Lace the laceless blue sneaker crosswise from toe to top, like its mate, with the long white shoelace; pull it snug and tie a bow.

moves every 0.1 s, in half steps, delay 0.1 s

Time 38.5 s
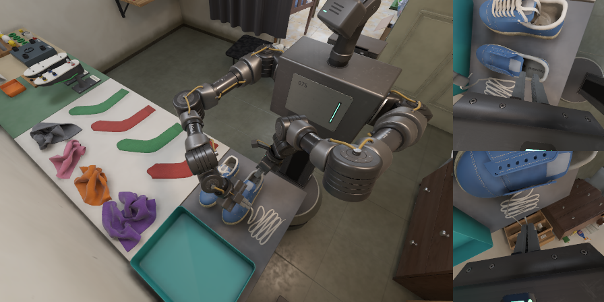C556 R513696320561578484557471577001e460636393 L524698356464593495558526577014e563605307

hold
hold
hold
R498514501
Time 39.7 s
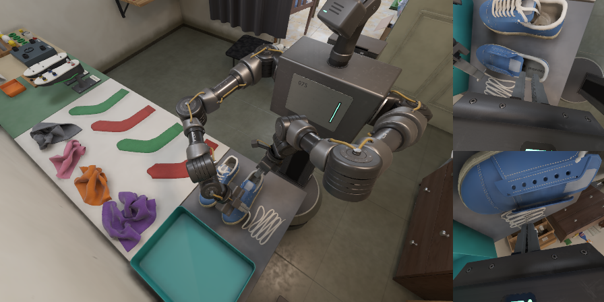C556 R511707321561578484557471577001e461642393 L524697356464593495558526577014e563605307

hold
hold
hold
hold
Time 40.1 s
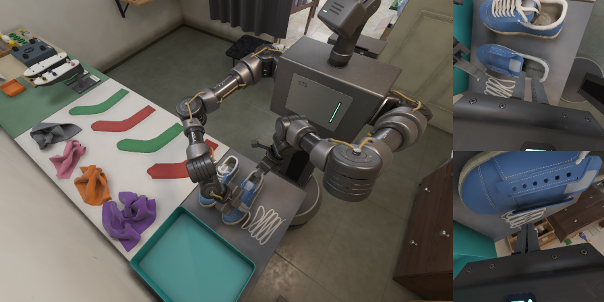C556 R511707321561578484557471577001e461642393 L524697356464593495558526577014e563605307

R499502503
R497504504
R496506504499500498500
R496508504
R495508507499502498500
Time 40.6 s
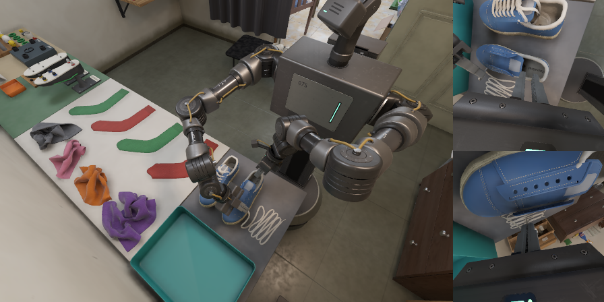C556 R511708321561577484557471577001e461643393 L524697356464593495558526577014e563605307

R495506507
R495506507
R495506507
R495508507
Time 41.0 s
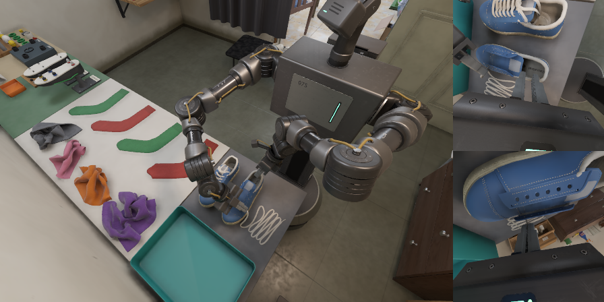C556 R509710323561577483558471576001e460644395 L524697356464593495558526577014e563605307

R492506506
R494506505
R496504504
hold
